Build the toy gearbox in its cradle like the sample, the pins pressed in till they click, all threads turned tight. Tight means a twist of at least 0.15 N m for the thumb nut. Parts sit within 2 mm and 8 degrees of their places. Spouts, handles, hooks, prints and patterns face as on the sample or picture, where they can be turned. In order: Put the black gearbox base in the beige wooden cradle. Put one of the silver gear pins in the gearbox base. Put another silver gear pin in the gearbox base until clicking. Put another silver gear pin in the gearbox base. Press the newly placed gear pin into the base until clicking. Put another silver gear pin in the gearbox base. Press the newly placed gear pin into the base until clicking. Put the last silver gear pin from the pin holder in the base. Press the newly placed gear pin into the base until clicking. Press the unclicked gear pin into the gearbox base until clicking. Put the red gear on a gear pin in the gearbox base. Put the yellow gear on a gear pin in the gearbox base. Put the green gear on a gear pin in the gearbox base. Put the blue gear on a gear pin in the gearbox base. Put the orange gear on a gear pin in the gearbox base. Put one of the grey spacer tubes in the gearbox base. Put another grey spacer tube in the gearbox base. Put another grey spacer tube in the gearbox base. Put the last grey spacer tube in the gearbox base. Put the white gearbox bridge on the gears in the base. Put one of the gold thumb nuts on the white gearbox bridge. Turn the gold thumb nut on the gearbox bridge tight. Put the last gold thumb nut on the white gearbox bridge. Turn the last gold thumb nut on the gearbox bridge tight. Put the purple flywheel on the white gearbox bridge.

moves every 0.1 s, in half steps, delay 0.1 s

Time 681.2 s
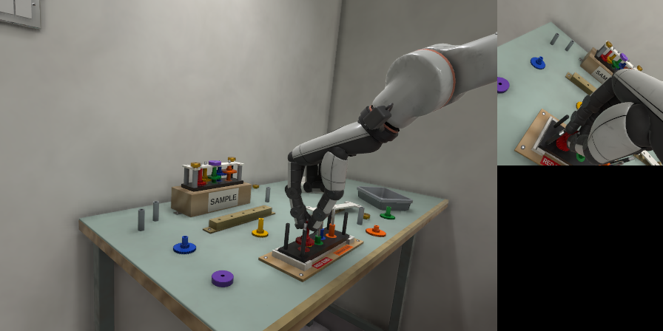C509 R533544380496600508427492568000t522555677i534574678m509577678r486558586l469557578e639456290

R503510499
R503508499
R502504501
hold
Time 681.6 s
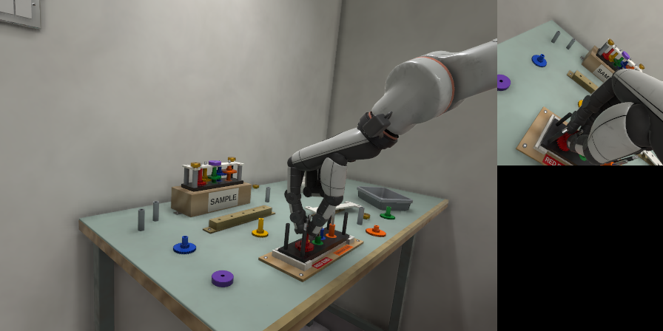C509 R533546380496600509427491568000t522555677i534575678m509577678r486558586l469557578e638456290

hold
hold
Rt500502499i500500499m500498499
Rt500499500i500499500m500499500
Ri500501500m500501500
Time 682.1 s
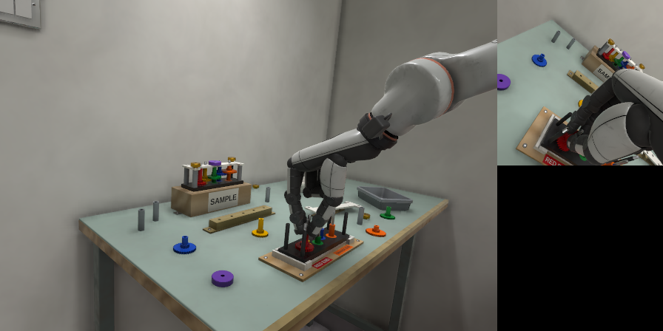C509 R533547380496600509427491568000t522555677i534575678m509577678r486558586l469557578e638456291

Rt500499500i500502500m500502500
Rt500498500i500503500m500503500
Rt500497500i500503500m500504500
Rt500492500i501513501m500510500r500500503l500500502
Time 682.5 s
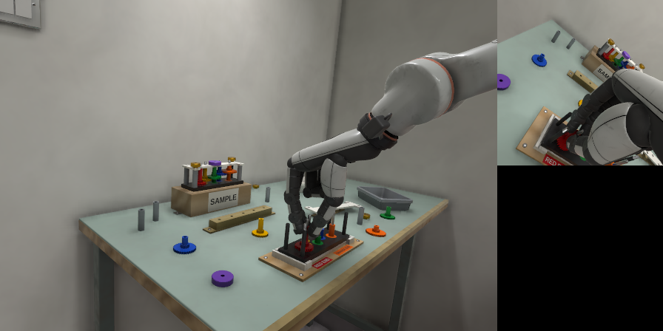C509 R533547380496600509427491568003t522553677i534577678m509578678r486558586l469557578e638456291

Ri501515501m500511500l501498503
Rt499496500i499508500m500509500r500500503l501498504
Ri499502499m500502500r500500503l501499503
Ri499498499m500498500r500500503l500500502
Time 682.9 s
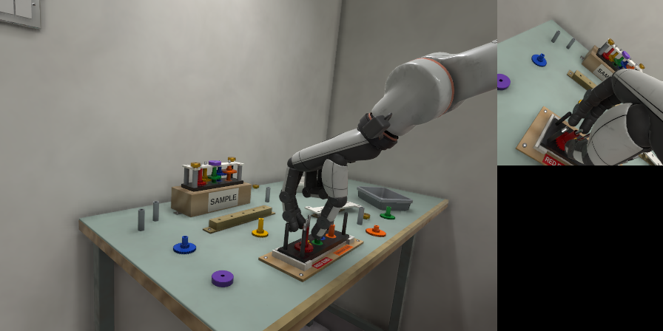C509 R533547380496600509427491568023t522546677i534590679m509590678r486558589l470555581e638456291

Ri500498500m500497500r500500503l500500502
R501490498i500498500r500499502
R501474498r500499502
R500454500
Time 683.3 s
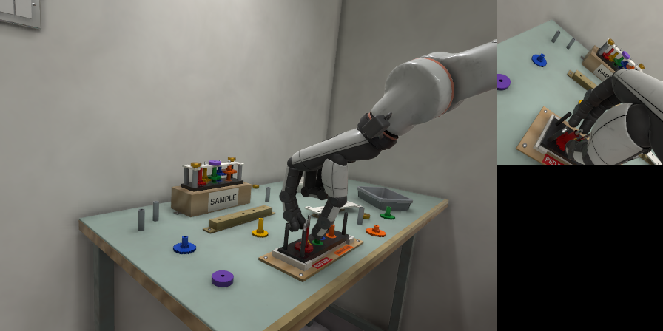C509 R533546380496600508427492568020t521546677i534587678m509587678r486558593l469555584e638456290

R501440503
R495444511
R486460524
R472482544498500499500
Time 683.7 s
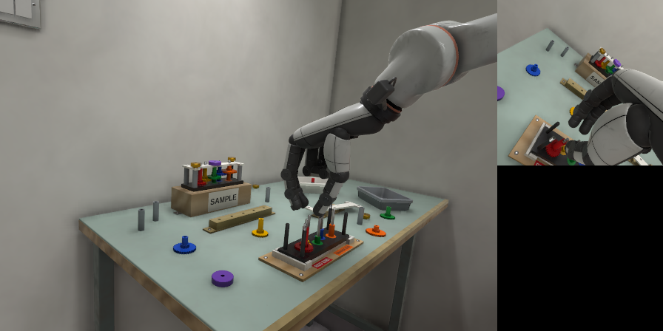C509 R532535381496600509427491568020t521546677i533587678m509587678r486557594l469555584e640457289

R458502564497500501500
R451518578496500503500
R449522582
R452520575498500504500
